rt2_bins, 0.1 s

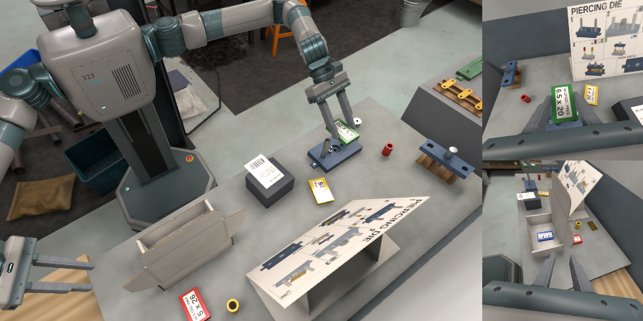R 691 -248 213, 25 62 -74, 93 -37 0, 36. L 655 548 175, 68 4 -73, 6 -100 0, 56. Base. Camera 1036 -3 905, -51 25 -82, 51 86 -5

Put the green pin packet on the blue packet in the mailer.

0 128 128 128 128 128 128 184 127 109 126 128 128 128 162 128 128 128
